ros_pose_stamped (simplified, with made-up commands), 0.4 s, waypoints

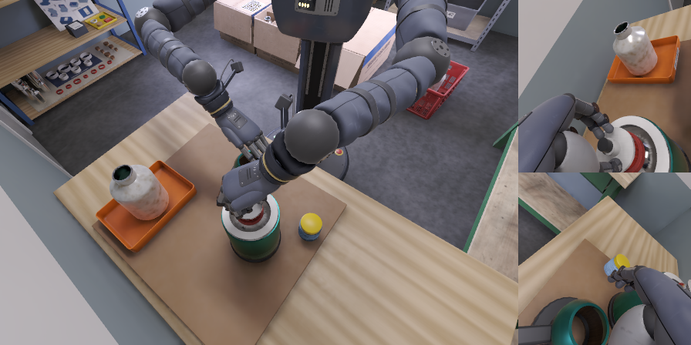R 526 -59 157, 0 0 -100, 28 96 0, 96, tips 15 -20 118, 21 114 120, 4 114 121, -13 115 117, -28 111 98. L 703 10 236, 0 0 -100, -45 89 -1, 32, tips 15 -23 125, 24 -70 125, 6 -70 126, -10 -41 66, -21 -39 60. Base. Camera 901 138 701, -49 -23 -84, -35 94 -6
right_pose: {position: {x: 0.5263, y: -0.0594, z: 0.1567}, orientation: {x: 0.142, y: 0.990, z: 0.002, w: 0.002}}
right_gripper: {position: 0.0960}
right_thumb: {thumb_x: 0.0149, thumb_y: -0.0201, thumb_z: 0.1184}
right_index: {index_x: 0.0214, index_y: 0.1136, index_z: 0.1197}
right_middle: {middle_x: 0.0037, middle_y: 0.1144, middle_z: 0.1207}
right_ring: {ring_x: -0.0128, ring_y: 0.1149, ring_z: 0.1166}
right_little: {little_x: -0.0279, little_y: 0.1106, little_z: 0.0979}
left_pose: {position: {x: 0.7031, y: 0.0103, z: 0.2358}, orientation: {x: -0.234, y: 0.972, z: -0.003, w: 0.002}}
left_gripper: {position: 0.0321}
left_thumb: {thumb_x: 0.0155, thumb_y: -0.0229, thumb_z: 0.1245}
left_index: {index_x: 0.0240, index_y: -0.0699, index_z: 0.1254}
left_middle: {middle_x: 0.0065, middle_y: -0.0701, middle_z: 0.1255}
left_ring: {ring_x: -0.0098, ring_y: -0.0406, ring_z: 0.0656}
left_little: {little_x: -0.0214, little_y: -0.0386, little_z: 0.0599}
base: {forward: 0.0000, left: 0.0000, turn_left: 0.000}

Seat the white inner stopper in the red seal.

right_pose: {position: {x: 0.5254, y: -0.0592, z: 0.1563}, orientation: {x: 0.142, y: 0.990, z: 0.002, w: 0.002}}
right_thumb: {thumb_x: 0.0148, thumb_y: -0.0197, thumb_z: 0.1187}
right_index: {index_x: 0.0213, index_y: 0.1140, index_z: 0.1199}
right_ring: {ring_x: -0.0128, ring_y: 0.1151, ring_z: 0.1166}
right_little: {little_x: -0.0283, little_y: 0.1123, little_z: 0.0965}
left_pose: {position: {x: 0.7034, y: 0.0101, z: 0.2138}, orientation: {x: -0.234, y: 0.972, z: -0.003, w: 0.002}}
left_gripper: {position: 0.0287}
left_thumb: {thumb_x: 0.0155, thumb_y: -0.0250, thumb_z: 0.1245}
left_index: {index_x: 0.0239, index_y: -0.0686, index_z: 0.1254}
left_middle: {middle_x: 0.0065, middle_y: -0.0688, middle_z: 0.1256}
left_ring: {ring_x: -0.0098, ring_y: -0.0407, ring_z: 0.0638}
left_little: {little_x: -0.0211, little_y: -0.0391, little_z: 0.0595}
